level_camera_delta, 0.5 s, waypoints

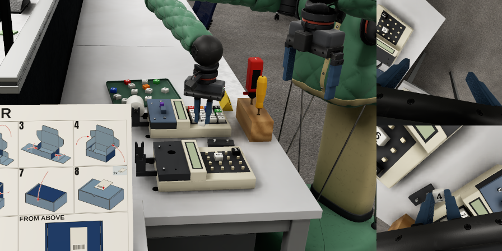R 73 617 1356, 0 100 1, -96 0 28, 21. L 268 357 985, 0 100 0, 55 0 -84, 110. Base. Camera 711, 2 43 90, 100 -5 0

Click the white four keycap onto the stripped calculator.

R533500376499581501480 L500500500500500500500 B500500500
